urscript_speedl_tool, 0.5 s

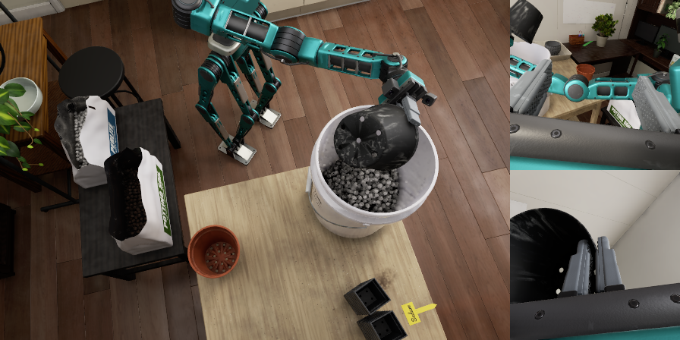R 285 730 385, -6 -38 -92, 57 -77 28, 9. L 110 639 977, -36 7 -93, -93 3 37, 94. Camera 1257, -6 93 36, 100 6 0

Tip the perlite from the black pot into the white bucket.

speedl(in_tool([-0.098, -0.063, 0.094, 0.49, 0.00, 0.52]), a=5) # right
rq_move(254) # right
speedl(in_tool([0.000, 0.000, 0.000, 0.00, 0.00, 0.00]), a=5) # left
rq_move(0) # left
